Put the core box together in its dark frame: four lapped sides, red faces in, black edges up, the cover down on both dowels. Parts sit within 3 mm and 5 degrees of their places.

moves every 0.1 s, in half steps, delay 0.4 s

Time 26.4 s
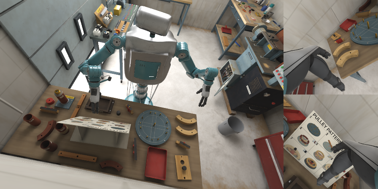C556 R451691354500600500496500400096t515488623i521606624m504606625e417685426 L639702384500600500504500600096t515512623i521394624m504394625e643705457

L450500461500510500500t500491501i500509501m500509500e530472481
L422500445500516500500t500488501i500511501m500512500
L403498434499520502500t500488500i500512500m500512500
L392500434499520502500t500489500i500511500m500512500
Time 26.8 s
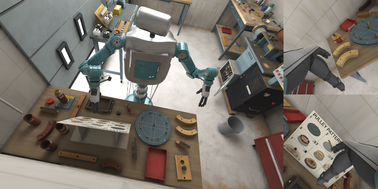C556 R451691354500600500496500400096t515488623i521606624m504606625e417686425 L638702383500600500504500600096t515512623i521394624m504394625e644705457

L386500438500522500500t500488500i500511500m500512500e479496403
L384502444497522501500t500486500i500511500m500512500e459506405
L379502451497524501500t500494500i500506500m500507500e447510411
L376506460499524502500t500492500i500505500m500502500e436512418
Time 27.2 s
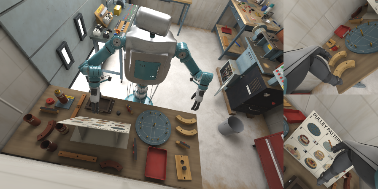C556 R451691354500600500496500400096t515488623i521606624m504606625e417686425 L620702371500600501516499599076t515499624i521408626m504407625e649699447

L373506468499524502500t500501500i500502500m500502500
L373508476499524502500t500497500i500504500m500504500
L371510486497524501500t500492499i500507499m500504499
L372512497497526501500t501479496i500514497m500507498
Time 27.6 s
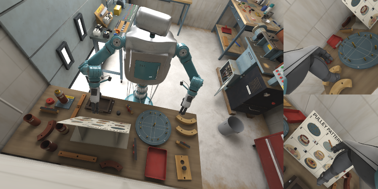C556 R452691354500600500496500400096t515488623i521606624m504606625e417686425 L595703359501600501532499595052t515486624i521420626m504420625e642699427

L373516506499526502500t500499500i500501500m500501500
L375518513499524502500t500506501i500495501
L376520522499522502500
L379522531499522502500i500497500
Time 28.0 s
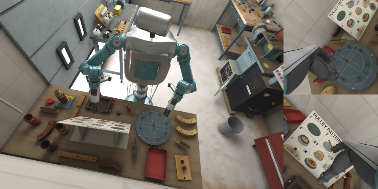C556 R451691354500600500496500400096t515488623i521606624m504606625e417686425 L568705355501600500549499587041t515480624i521426625m504423625e626701412

L380526538499522502500e453486477
L385532544500522500500e475468463
L392540547500520500500e464478475
L399550551501520503500
